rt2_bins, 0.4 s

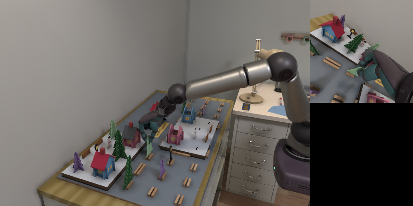R 645 254 101, 0 0 -100, 100 0 0, 0, tips 15 39 124, 24 53 125, 7 53 125, -10 40 63, -21 39 57. Base. Camera 282 1044 631, 36 -85 -39, -92 -39 0

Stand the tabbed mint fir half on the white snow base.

0 91 103 164 129 125 128 255 128 128 128 128 127 128 128 128 128 128 128 126 128 128 126 128 128 128
